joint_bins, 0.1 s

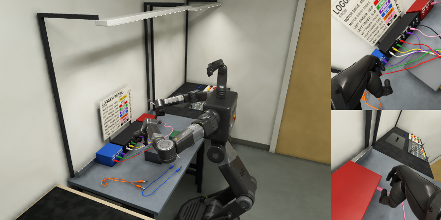R joints 67 34 -78 72 34 -95 133, 595 -326 903, 28 0 -96, 0 -100 0, 15, tips 17 25 106, 18 68 108, 6 43 74, -10 41 65, -21 39 59. L joints 69 67 -73 120 60 -60 37, 445 243 999, 0 0 -100, -94 35 0, 17, tips 16 -25 106, 17 -69 107, 6 -44 75, -10 -40 66, -22 -39 60. Torso joints 357. Base. Camera -284 1542 1947, 36 -83 -43, -92 -39 -1

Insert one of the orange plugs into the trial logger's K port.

130 130 130 133 129 123 127 42 128 128 128 128 128 128 128 128 128 128 128 128 128 128 128 128 128 128 128 128 128 128 44 128 128 128 128 128 128 128 128 128 128 128 128 128 128 128 128 128 128 128
